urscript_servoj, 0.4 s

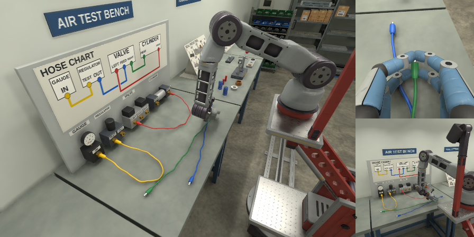R joints -27 62 115 121 -56 87, 583 4 876, -3 -81 -59, -100 4 0, 0, tips 18 -4 144, 18 5 145, -18 12 145, -18 -13 145. Torso joints 555. Camera 334 946 1556, 37 -71 -60, -88 -47 0
servoj([-0.4740, 1.0877, 2.0028, 2.1168, -0.9693, 1.5202])
rq_move(255)
set_thumb([0.018, -0.004, 0.144])
set_index([0.018, 0.005, 0.145])
set_middle([-0.018, 0.012, 0.145])
set_ring([-0.018, -0.013, 0.145])
set_torso([0.555])

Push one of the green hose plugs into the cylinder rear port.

servoj([-0.4766, 1.0099, 2.0481, 2.0957, -0.9679, 1.4717])
set_thumb([0.018, 0.019, 0.129])
set_index([0.018, -0.030, 0.119])
set_middle([-0.018, -0.022, 0.123])
set_ring([-0.018, 0.023, 0.123])
